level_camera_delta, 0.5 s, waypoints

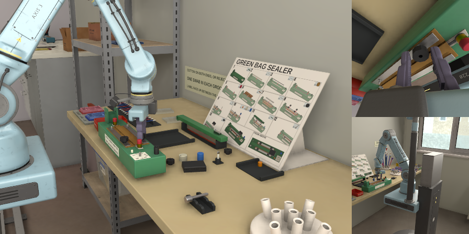R -99 337 1003, 0 100 0, -14 0 -99, 30. Base. Camera 417, 0 28 96, 100 0 0

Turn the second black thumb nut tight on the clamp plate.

R486500492500366500500 B500500500
